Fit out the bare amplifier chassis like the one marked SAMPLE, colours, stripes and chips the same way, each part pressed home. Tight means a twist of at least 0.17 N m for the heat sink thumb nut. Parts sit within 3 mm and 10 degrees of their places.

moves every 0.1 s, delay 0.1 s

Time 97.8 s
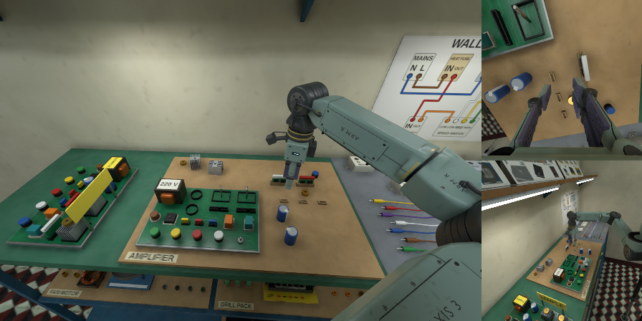C538 R541602362499600499532501595038e581557282 E504538

R550502541
R545503537
R534512528
R522521519
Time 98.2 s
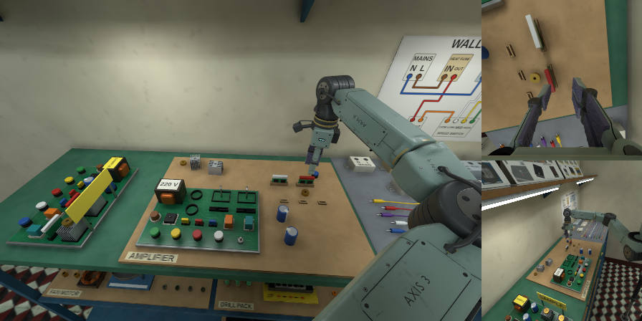C538 R563603378499600499532502595038e577559291 E504538

R510523510
R502517504
R500509501
hold
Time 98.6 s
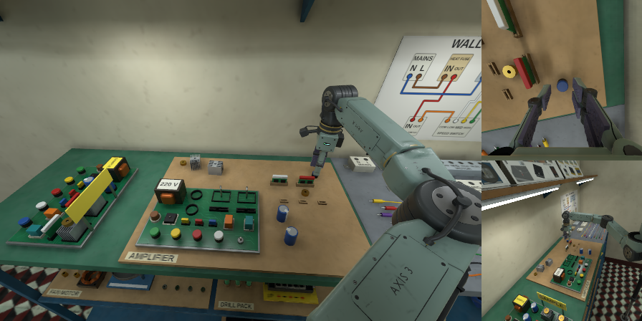C538 R569611383500600499532501595038e576563294 E504538

hold
hold
hold
R500504501
R500508501
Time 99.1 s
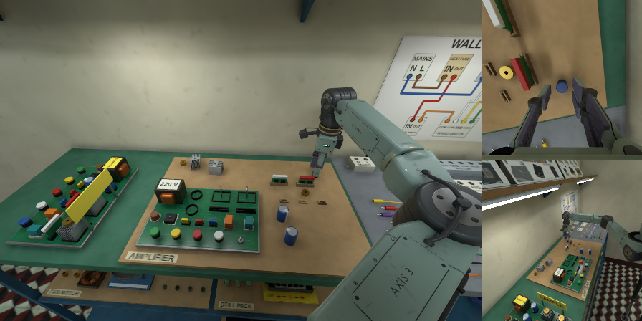C538 R569612384500600500532500595038e576563294 E504538

R500511500
R500511500500500500473
R500508500
R500504500
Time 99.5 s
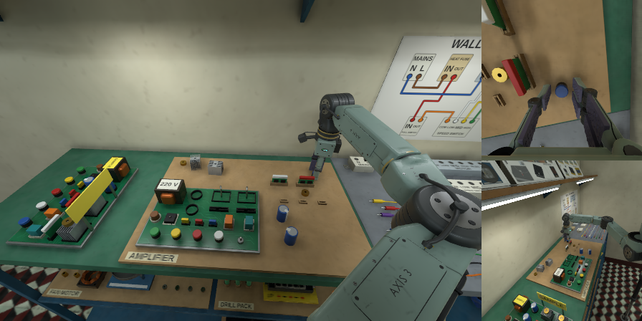C538 R569617384500600500532500595037e577565294 E504538

hold
hold
hold
R500492500
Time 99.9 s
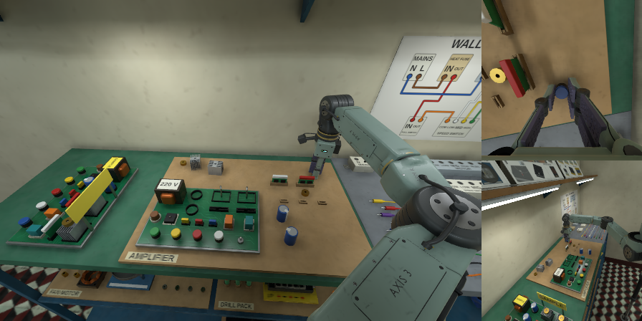C538 R569617384500600500532500595022e577566294 E504538

R499482499
R495469495
R488462488
R476471477
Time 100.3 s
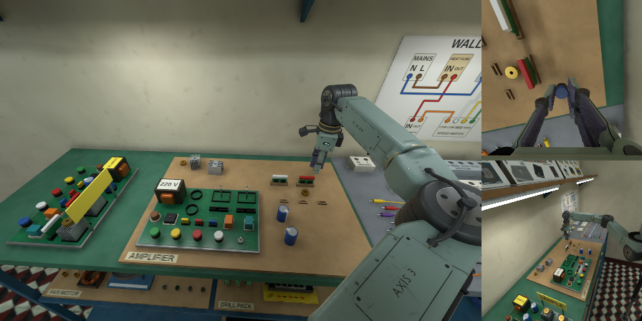C538 R567608382500600500532500595021e576562294 E504538

R465484467
R458494459
R454498455
R452500453
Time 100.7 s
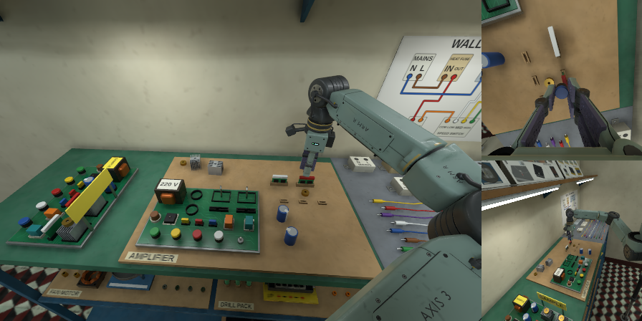C538 R552601367501600501532499595021e580556284 E504538

R451501452
R451501453
R451500453
R452500454
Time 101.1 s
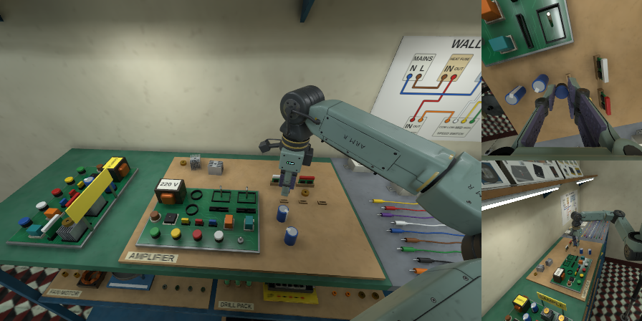C538 R531601347501600501532499595021e583554275 E504538

R451500453
R453500455
R454501455
R462506463
